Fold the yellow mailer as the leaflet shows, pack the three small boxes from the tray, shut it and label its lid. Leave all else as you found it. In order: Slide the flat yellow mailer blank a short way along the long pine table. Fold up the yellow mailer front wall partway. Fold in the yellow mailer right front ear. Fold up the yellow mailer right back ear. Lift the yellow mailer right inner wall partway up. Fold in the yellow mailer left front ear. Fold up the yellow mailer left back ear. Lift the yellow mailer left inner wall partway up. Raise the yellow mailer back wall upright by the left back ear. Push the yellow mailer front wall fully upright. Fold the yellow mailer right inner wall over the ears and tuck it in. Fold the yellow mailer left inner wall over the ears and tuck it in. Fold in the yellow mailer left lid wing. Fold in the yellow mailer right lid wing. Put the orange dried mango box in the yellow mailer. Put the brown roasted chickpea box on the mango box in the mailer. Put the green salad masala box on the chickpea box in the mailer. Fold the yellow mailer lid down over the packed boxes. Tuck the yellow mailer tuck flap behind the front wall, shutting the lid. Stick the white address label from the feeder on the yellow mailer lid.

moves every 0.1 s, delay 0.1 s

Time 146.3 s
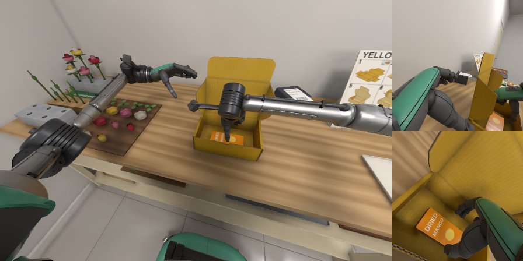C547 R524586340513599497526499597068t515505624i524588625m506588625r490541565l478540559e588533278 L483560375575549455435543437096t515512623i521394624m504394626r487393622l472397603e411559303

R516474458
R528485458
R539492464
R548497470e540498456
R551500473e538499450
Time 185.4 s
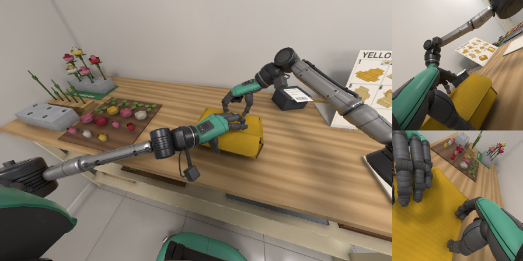C547 R533581358496600497405497532054t512515625i521585626m506582625r490540562l479540556e585549278 L522580322559576528432565466096t517516622i521396625m504394625r487393622l472396602e395569285

Rt504493500i503503500m500504500l500500498 L505491511t492486504e504485515
Rt504493500i503504500m500503500r500501499l500501498 Lt492484504e502492507
Rt504492500m500503500l500501500 L501498505501501500500t492483504
Rr500501502l500500502 Lt492482504
Rt504493500 L502498505
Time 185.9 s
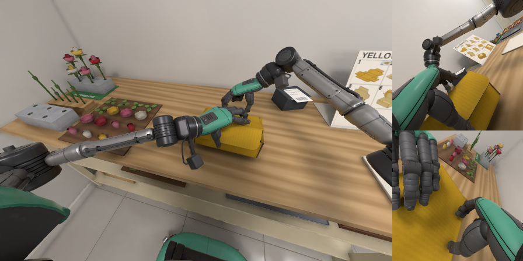C547 R533581359495600498405496532059t511513624i520584625m506588625r490540559l478541554e586549278 L523577324555579525429561466096t515515622i521396625m504394625r487393622l472396602e396564290

Rt504493501i503505501r500500503l501499502 Lt494483503
Rl501499502
Rr500500502 Lt495484503
hold
Rl500500501 Lt496487502
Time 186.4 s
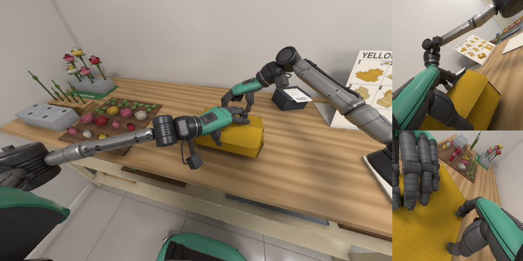C547 R533580359495600498405496532062t511510625i520584625m506589625r490541563l479539557e586548278 L523577324556579525429561466096t513510623i521396625m504394625r487393622l472396602e396564290

Rr500500501 Lt496488502
Lt496489502
Ri503506500 Lt496491502
Lt496491502
Lt496492501
Rm500501500 Lt496492501
Rt503494500 Lt496492501
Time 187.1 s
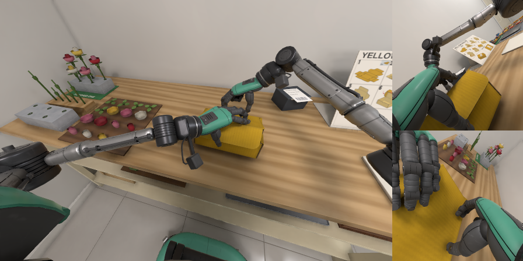C547 R533580359495600497405496532062t512510625i521585625m506589625r490541564l479539558e585548278 L523577324556579526429561466096t514512623i521396625m504394625r487393622l472396602e396563290

Lt496493501
Lt495495500
Lt495496500
hold
Lt493496500
hold
Lt494496500
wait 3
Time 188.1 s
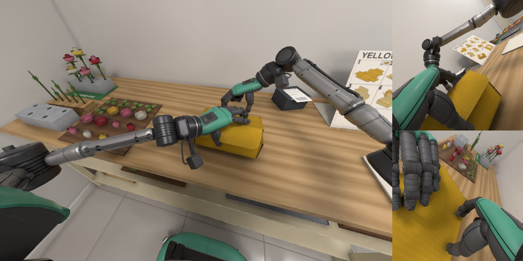C547 R533580358495600497405496532064t512509625i521585625m506590625r490541564l479539558e585548278 L523577324556579526429561466096t516511622i521396625m504394625r487393622l472396602e396564290

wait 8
Lt494496500
hold
hold
Lt495496500
hold
hold
